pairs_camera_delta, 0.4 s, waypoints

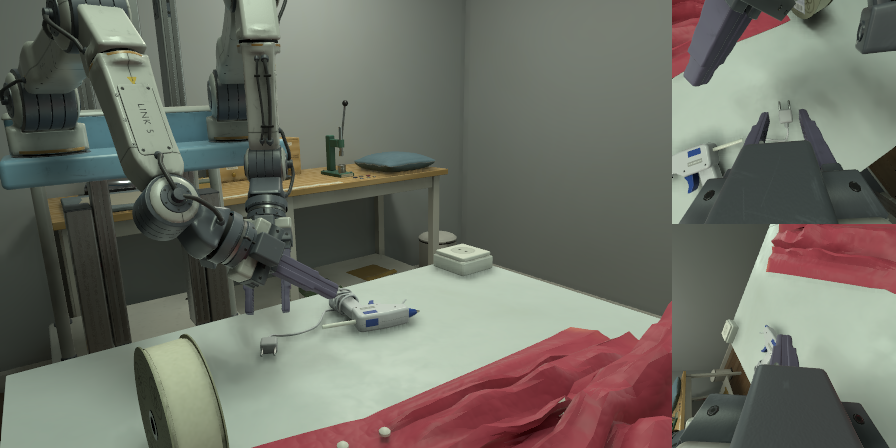R -12 92 694, 79 46 41, -28 86 -42, 0. L -105 125 756, 6 93 -37, -100 5 -3, 43. Camera 1242, -4 -97 -23

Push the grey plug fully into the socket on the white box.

R: position x=+0 y=+0 z=+0 | L: position x=+1 y=+52 z=+5 rotation rx=+0.2 ry=-2.3 rz=-0.1 grip=-8
